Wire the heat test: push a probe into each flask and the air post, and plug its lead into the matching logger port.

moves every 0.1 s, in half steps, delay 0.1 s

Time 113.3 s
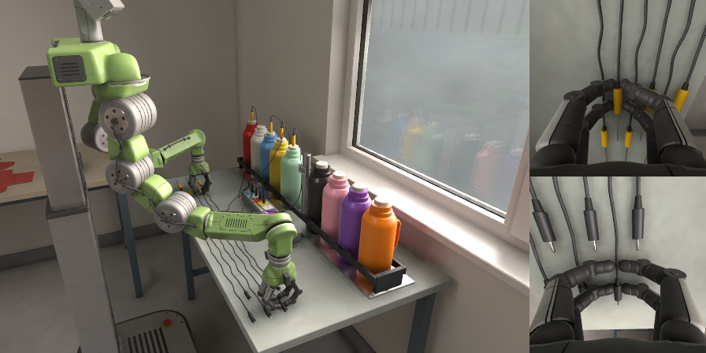C522 R507690478500600500591499542003t519490630i518508630m482512631r482487630e432624499 L420685664501600501409501458004t519510647i518490647m482487647r482515647e371623604

Rt500504500i500495500 Lt500495497i500508496m500511496r500490497
Rt500504500i500495500 Lt500493496i500510495m500512495r500488496
Rt500502500i500499500 Li500510495m500512495r500488496
Rt500507495i500488492m500488494r500512494
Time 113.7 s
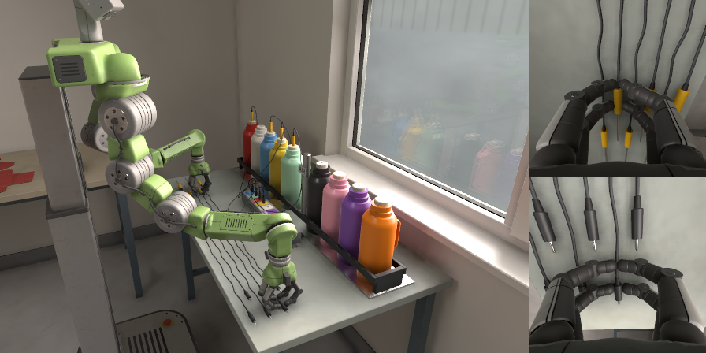C522 R507690478500600501591499542000t519492631i518507632m482513631r482486630e432624499 L420686664501600501409501458002t519509646i518491646m482489647r482514647e371623604

Rt500516487i500476480m500476483r500524484
Rt500522481i500468469m500469473r500531474
Ri500469471r500530475
Rt500520483i500470472m500471476r500529476
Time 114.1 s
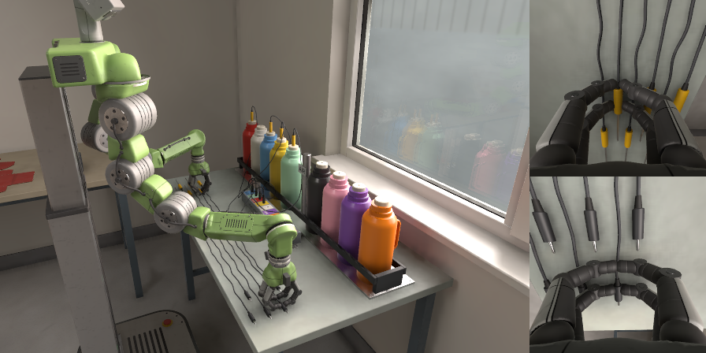C522 R506690478500600501591500542000t519494629i518504629m482510629r482489629e432624499 L420686664500600501409501458002t519509646i518492646m482489647r482513647e371623604

Rt500519485i500471474m500470476r500529477
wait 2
R500476500 L497480500
R500454506501500499500 L500456500499500499500
R501444533511502500500 L514436500492494491500
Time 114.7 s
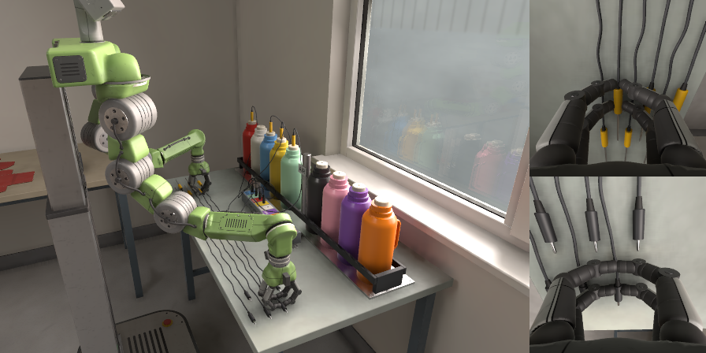C522 R506688478500600500591500542000t519495629i518504629m482510629r482490629e432624499 L420684664500600500409500458002t519509646i518492646m482489647r482514647e371623604

R499446562523508503500 L528430501483490483500
R500456583532510505500 L538438502479488476500
R501470596535510505500 L541452502476486473500
R502478600538512505500 L542460501475484471500
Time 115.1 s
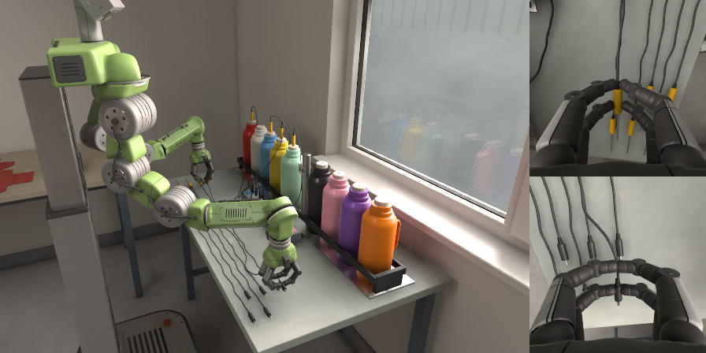C522 R507678490499599514593495537000t519495629i518504629m482510629r482490629e432620500 L426671664512599492412507452002t519509646i518492646m482489647r482513647e373617608

R500480600540512504500 L544462502476484473500
R500478600540510504500 L542462501476486473500
R500478600538512505500 L541460502475486471500
R501476599538512505500 L539458506475484471500
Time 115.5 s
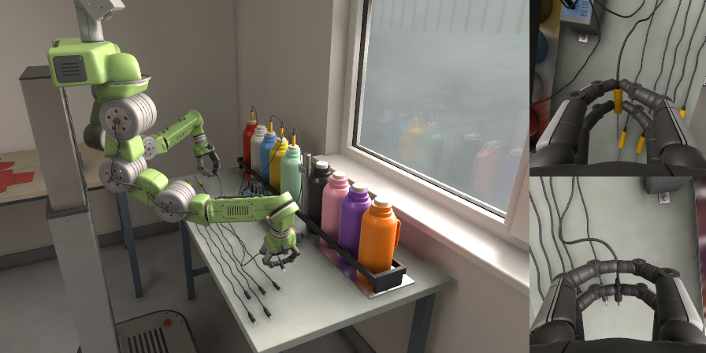C522 R507673512499592540596489528000t519495629i518504629m482510629r482490629e432617502 L437662664533591477421514441002t519509646i518492646m482489647r482513647e375613613

R500476600540512504500 L539456509476484473500
R500472600540512504500 L538450511476486473500
R497470598538512505500 L535446513478486471500
R494468597537510503500 L534440518478484471500
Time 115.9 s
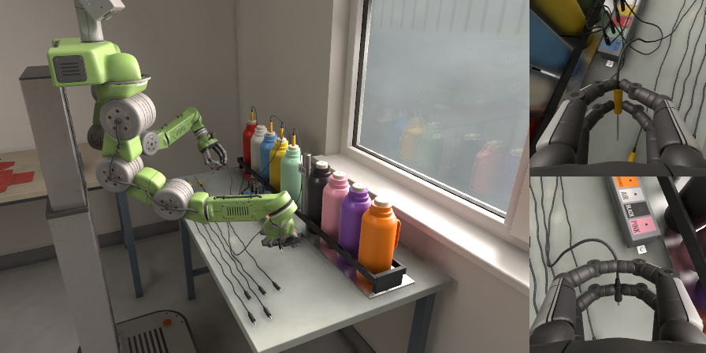C522 R507667534500577563598487516000t519495629i518504629m482510629r482490629e430616504 L446652665554577467431518430002t519509646i518492646m482489647r482513647e376610619

R494466597537510503500 L532436522476484473500
R495462596537512503500 L528428526476486473500e504492530
R494460595537512503500 L525422532476486473500
R493458593535510502500 L523416536476484473500
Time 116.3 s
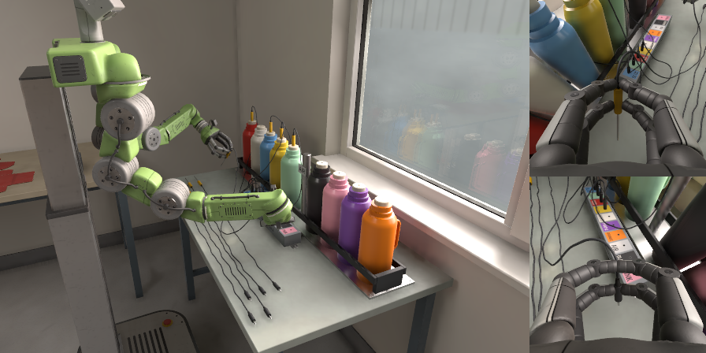C522 R506659556504559581599488505000t519495629i518504629m482510629r482490629e427618506 L454638670572558462444517419002t519509646i518492646m482489647r482513647e377608624

R490456593535510502500 L522410540478484471500
R490458593534510503500 L520410541478486471500
R491458592534512503500 L520408541476486473500
R493456593535512502500 L523408541478484474500
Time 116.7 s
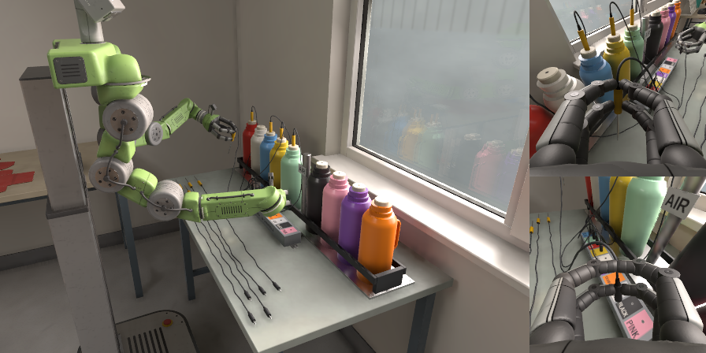C522 R505650576509538592599490495000t519495629i518504629m482510629r482490629e423620509 L459618679586535463456513411002t519509646i518492646m482489647r482513647e377604631

R491456592535510502500 L525412540478484474500
R491458592535510505500 L530418540479486476500
R491458589534510503500 L540426542483488477500
R494466572527510502500 L552440542488490481500
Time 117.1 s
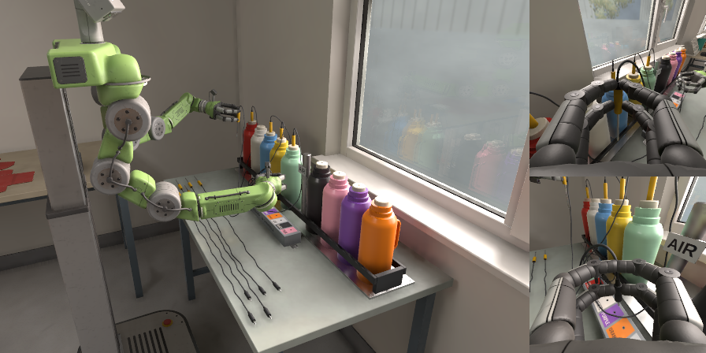C522 R503640597515515598599496485000t519495629i518504629m482510629r482490629e421622512 L465599689594513468467505406002t519509646i518492646m482489647r482513647e379601637

R496476551520508503500 L562454541490492487500
R498488527 L570472538494494491500
R498496507 L576490532
L566498525503498500500
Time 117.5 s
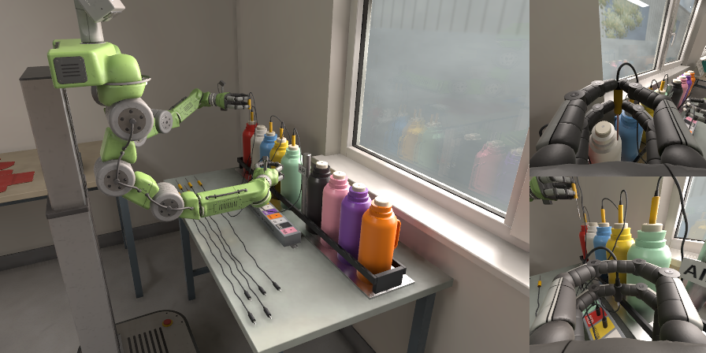C522 R502634609520501598598500480000t519495629i518504629m482510629r482490629e421624514 L478588699596500472472500404002t519509646i518492646m482489647r482513647e386596646

R499498496501500499500 L551498518
L527498508
L507500499
hold
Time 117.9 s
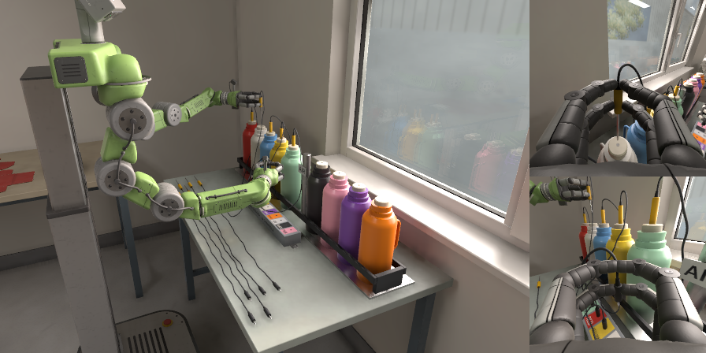C522 R503634609520501598598500480000t519495629i518504629m482510629r482490629e421624514 L490588704596500473473501404002t519509646i518492646m482489647r482513647e393591652

hold
hold
hold
L501500496
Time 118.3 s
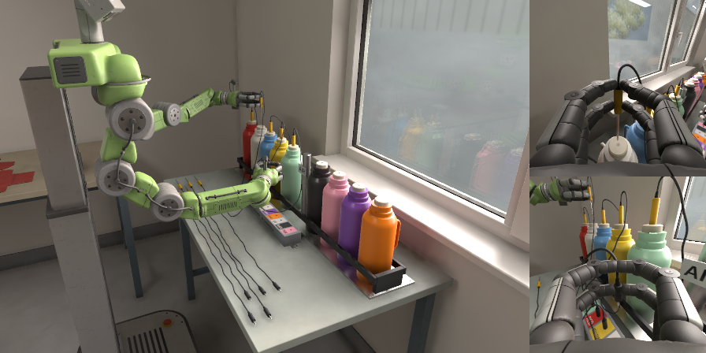C522 R502634609520501598598500480000t519495629i518504629m482510629r482490629e421624514 L490588703596500473473501404002t519509646i518492646m482489647r482513647e393591652

R500498497
hold
hold
hold
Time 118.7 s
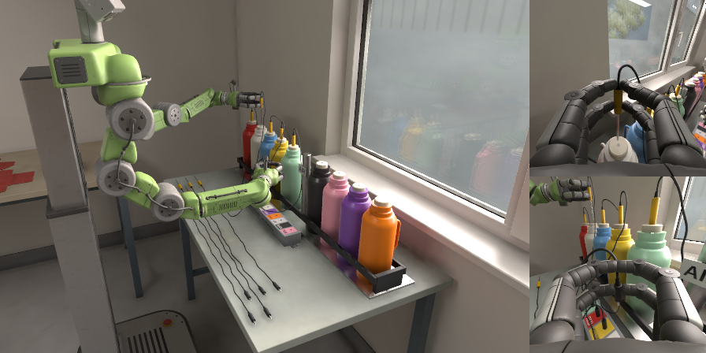C522 R503634609520501598598500480000t519495629i518504629m482510629r482490629e421624514 L490589703596500473473502404002t519509646i518492646m482489647r482513647e393591652

hold
hold
hold
hold
hold
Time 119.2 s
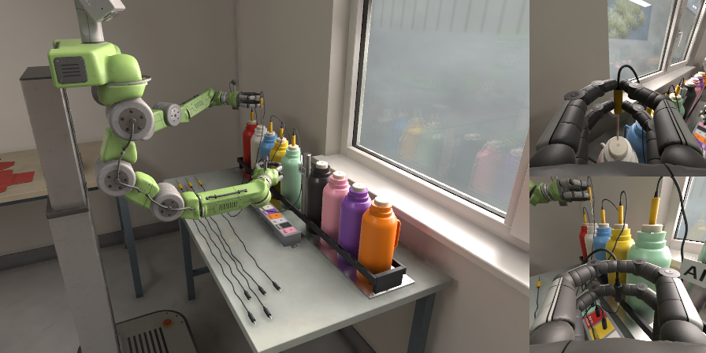C522 R503634609520501598598500480000t519495629i518504629m482510629r482490629e421624514 L490589703596500473473502404002t519509646i518492646m482489647r482513647e393591652

hold
hold
hold
L499496496
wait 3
L496502496
L494508494
L496510496501500501500
L497510497
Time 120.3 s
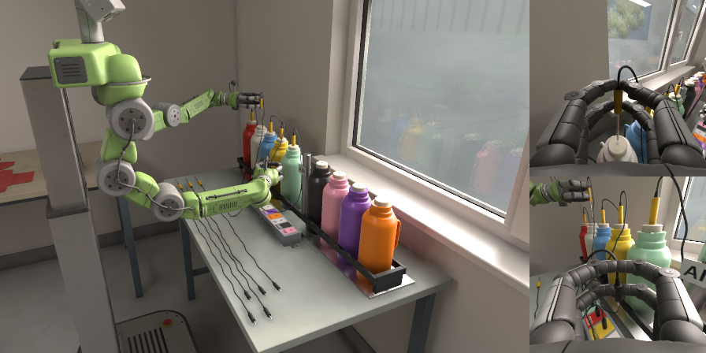C522 R503634609520501598598500480000t519495629i518504629m482510629r482490629e421624514 L489590703596501473473501404002t519509646i518492646m482489647r482513647e393592651

L497512497
L497510497
L499504496
L499500496
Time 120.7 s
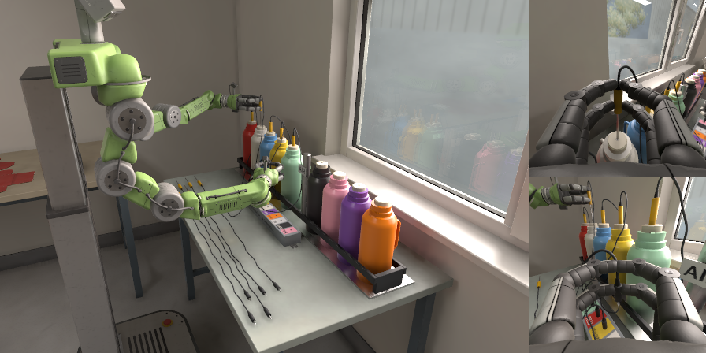C522 R503634609520501598598500480000t519495629i518504629m482510629r482490629e421624514 L489592703596501473473502404002t519509646i518492646m482489647r482513647e393593651

hold
hold
L500514497t500489495i500515493m500518492r500483492
L500530497t500483492i500523488m500525487r500475488
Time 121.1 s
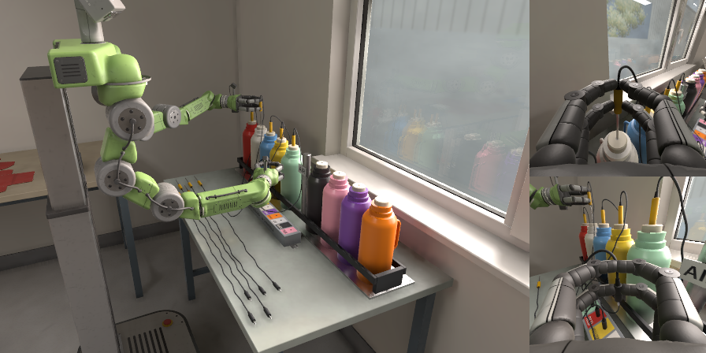C522 R503634609520501598598500480000t519495629i518504629m482510629r482490629e421624514 L489593703596501473473502404002t519509646i518492646m482489647r482513647e393593651

L500540497r500475487
L500544497m500525487
L501548496
L500556494
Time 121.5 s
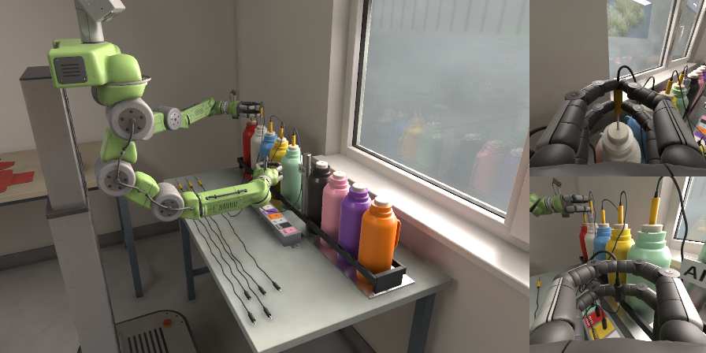C522 R502634609520501598598500480000t519495629i518504629m482510629r482490629e421624514 L489601703596501473473502404000t519508646i518492646m482489646r482513646e393595651

L501560496
L504562496
L503554494
L503546494499500504500
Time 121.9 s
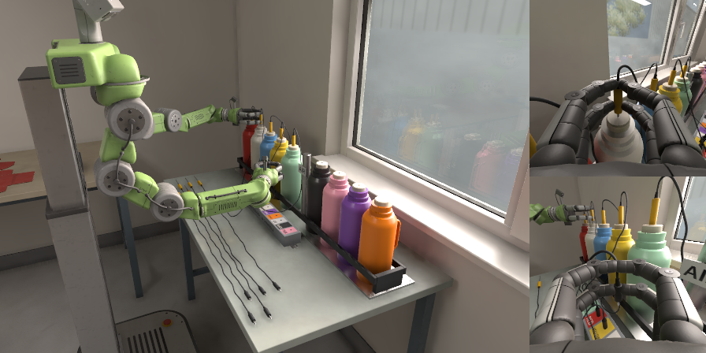C522 R502634609520501598598500480000t519495629i518504629m482510629r482490629e421624514 L489609703596500474474503404000t519508646i518492646m482489646r482513646e394597652

L503532494
hold
hold
hold
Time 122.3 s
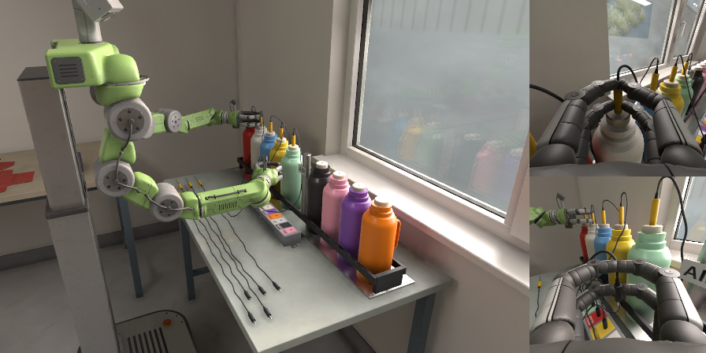C522 R502634609520501598598499480000t519495629i518504629m482510629r482490629e421624514 L489611703597499474474503404000t519508646i518492646m482489646r482513646e394598653

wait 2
R506518500500506500500 L503514494
R508536500500512503500 L500506494
R508556500500516503500 L500502494
R504570501499518501500e487514498 L500498494
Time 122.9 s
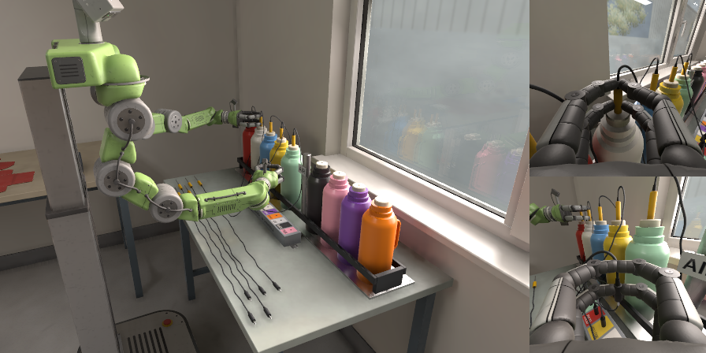C522 R503638609524501597597500476000t519495629i518504629m482510629r482490629e420625514 L489611703596500474474502404000t519508646i518492646m482489646r482513646e393598652

R493572501499514501500e489512500
R482566501 L500498494
R482556501500502500500
R486548500
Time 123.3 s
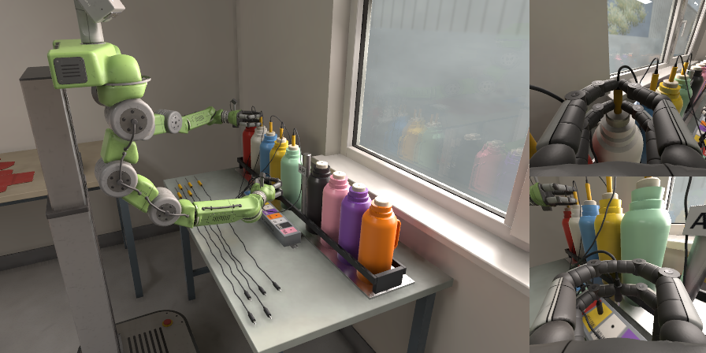C522 R503653610533502594594501467000t519495629i518504629m482510629r482490629e418628514 L489611703596501474474502404000t519508646i518492646m482489646r482512646e393599652

R489540500
R493532498
R497518500
hold
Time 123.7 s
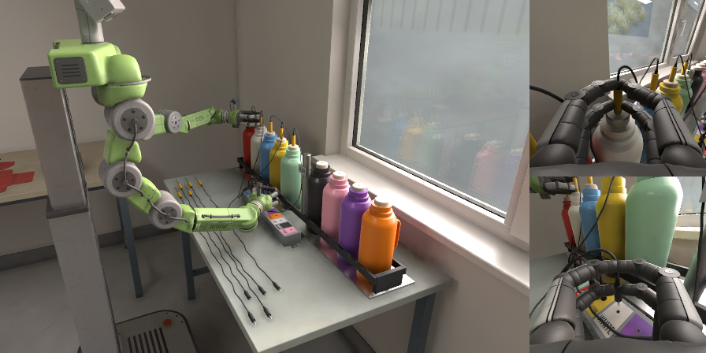C522 R500662610533502594594501467000t519495629i518504629m482510629r482490629e418631514 L489611703596501474474502404000t519508646i518492646m482489647r482512646e393599652

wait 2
Lt500487494i500519490m500522490r500479490
Lt500489495i500516492m500519491r500482492
Lt500491495i500514493m500517492r500484493
Lt500492496i500513494m500515493r500486494
Lt500492497i500512495m500514494r500487495
Lt500493497i500511495
R499500496 Lm500513494r500488495
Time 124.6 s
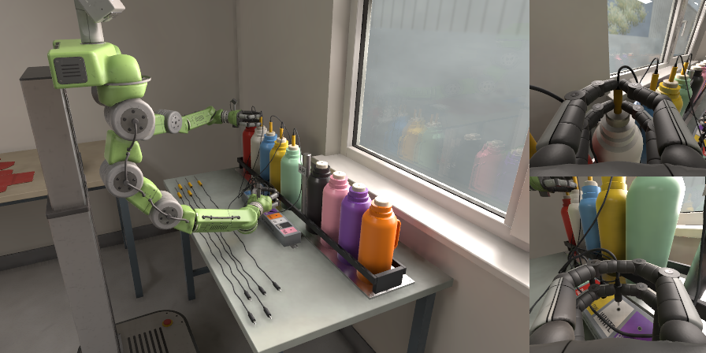C522 R500663610533502594594501467000t519495629i518504629m482510629r482490629e419631514 L489611703596501474474502404000t519508646i518492646m482489647r482513647e393599652

R497506494 Li500510496m500513495
R496512493501500499500 Lt500493497m500512495r500489495
R497514494
R499514496 Lr500489496
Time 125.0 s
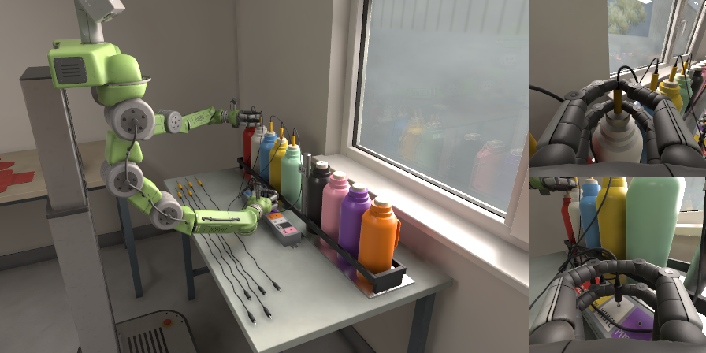C522 R500665610533501594594501467000t519495629i518504629m482510629r482490629e419631514 L489611703596501474474502404001t519508646i518492646m482488647r482513647e393599652

R499510496
hold
hold
Rr500530476
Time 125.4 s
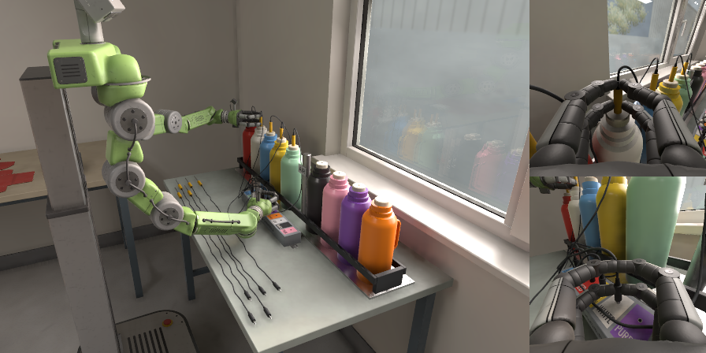C522 R500666610533501594594501467000t519495629i518504629m482510629r482489629e419632515 L489611703596501474474502404001t519508646i518492646m482488647r482513647e393599652

hold
R497512494
R494522494
R494530494
R493536493
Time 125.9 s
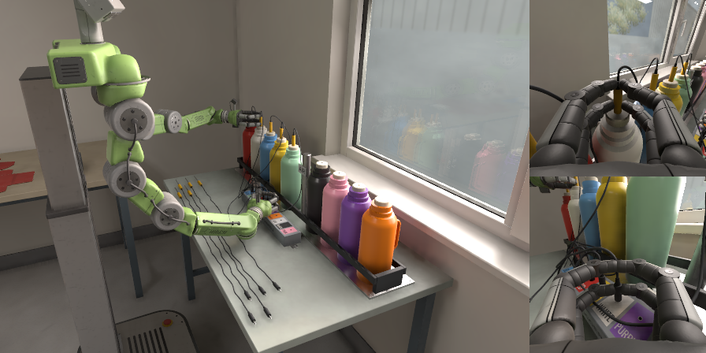C522 R500668609533500594594500467000t519495629i518504629m482510629r482489629e420632515 L489611703596501474474502404001t519508646i518492646m482488647r482513647e393599652

R493528493 L501498496
hold
R493528493
hold
R493526493
R494518494 Lt500494498i500510496
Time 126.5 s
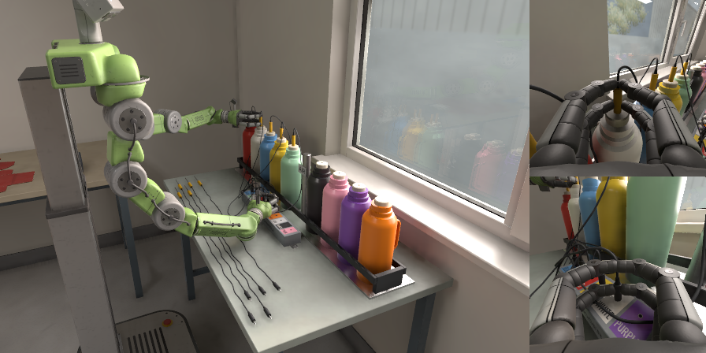C522 R500668609533500594594500467000t519495629i518504629m482510629r482489629e421633515 L489611703596501474474502404001t519508646i518491646m482488647r482513647e393599652

R496508496
R499502496
R499500496
R499498496
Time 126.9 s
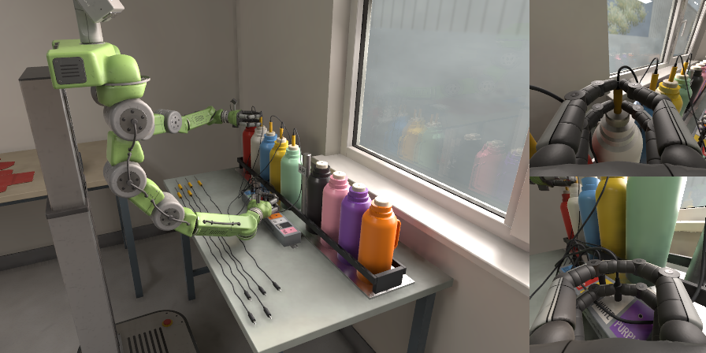C522 R500668609533501594594501467000t519495629i518504629m482510629r482489629e420632515 L489611703596501474474502404001t519508646i518492646m482488647r482513647e393599652

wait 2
Rt499517486i500474477m500473478r500527479 Lt500495497i500508496m500511496r500491496
Rt499506494i500488490m500485490r500516490 Lt500501499i500501499m500504498r500496498
Rt500493500i500507499m500501499r500499499 Lt500507500i500493500m500496499r500503499
Rt500488501i500514501m500508501r500493501 Lt500509501i500490501m500494500r500505500
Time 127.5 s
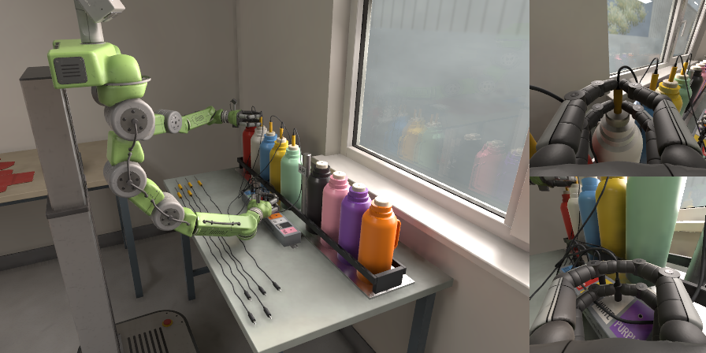C522 R500668609533501594594501467000t518494629i518504629m482510629r482489629e420632515 L489611703596501474474502404002t519509646i518491646m482488647r482513647e393599652

Rt500487502i500516502m500509501r500492501 Lt500508501i500490501m500493500r500505500
Rt500492502m500508502r500493502 Li500494500
Rt500498501i500504501m500503501r500497501 Li500498500m500498500
Rt500501500r500500501
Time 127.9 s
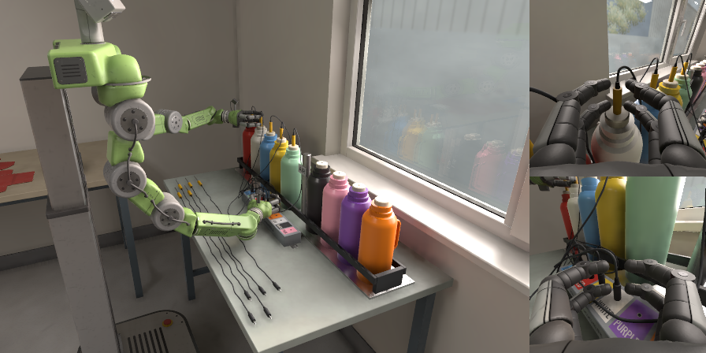C522 R500668609533501594594501467021t518481630i518518630m482518630r482482630e420632515 L490611703596501473473502404021t519518647i518481647m482482647r482518646e393599652

R496494490m500499500r500501500 L489496500m500501500
R489484474i500499500 L470494504i500501500
R485478453497498500500 L449492505
R486480433489496500500 L432488499
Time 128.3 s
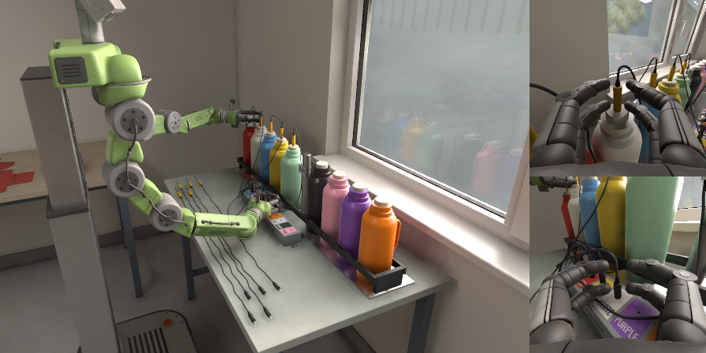C522 R499667607533502594594501467020t518482630i518518630m482518631r482482631e417632513 L487611704596501473473501404021t519519647i518481647m482482647r482519647e392599652

R490490426479492498500 L420492486
R496504426472488497500 L416496470500502500500
R501514426466486497500 L424512456504506507500
R504518427465484498500 L440538449512512516500
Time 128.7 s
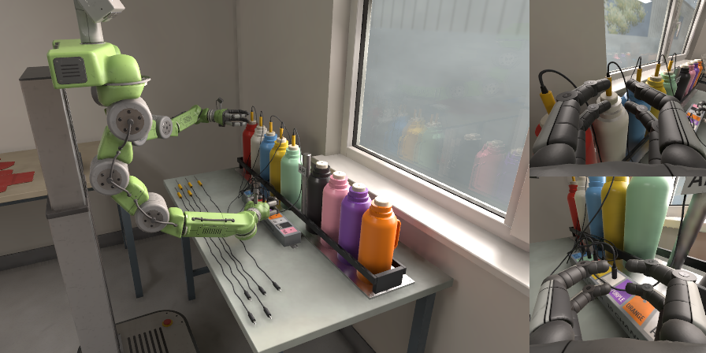C522 R497665592528515595596495472020t518482630i518518630m482518631r482482631e411630508 L470610701596502474474501404021t519519647i518482647m482482647r482519647e383604645

R504518427465484498500 L454558450519514523500
R503518428465486498500 L467566454522516526500
R503518428463486499500 L475568457522516526500
R504516427462486498500 L481568457522516526500
